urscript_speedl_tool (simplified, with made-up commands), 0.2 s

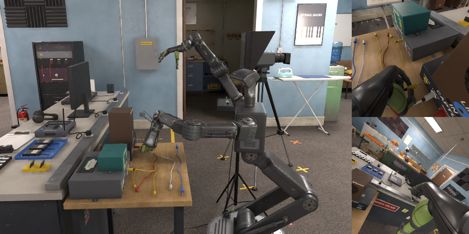R -47 172 1882, -34 94 7, -92 -34 18, 96, tips 15 -12 123, 21 106 124, 4 106 125, -13 107 122, -28 104 102. L -200 630 1589, -47 84 27, 5 -28 96, 0, tips 18 -35 106, 18 -56 108, 7 -45 62, -10 -43 56, -22 -42 51. Base. Camera 1516, 0 26 96, 100 1 0

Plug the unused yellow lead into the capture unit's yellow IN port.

right: speedl(in_tool([-0.002, 0.001, 0.001, 0.00, 0.00, 0.00]), a=5)
right: rq_move(0)
right: set_thumb([0.000, 0.000, 0.000])
right: set_index([0.000, 0.000, 0.000])
right: set_middle([0.000, 0.000, 0.000])
right: set_ring([0.000, 0.000, 0.000])
right: set_little([0.000, 0.000, 0.000])
left: speedl(in_tool([0.011, -0.026, 0.075, 0.08, 0.02, -0.31]), a=5)
left: rq_move(255)
left: set_thumb([0.000, 0.000, 0.000])
left: set_index([0.000, 0.000, 0.000])
left: set_middle([0.000, 0.000, 0.000])
left: set_ring([0.000, 0.000, 0.000])
left: set_little([0.000, 0.000, 0.000])
set_base([0.000, 0.000, 0.00])
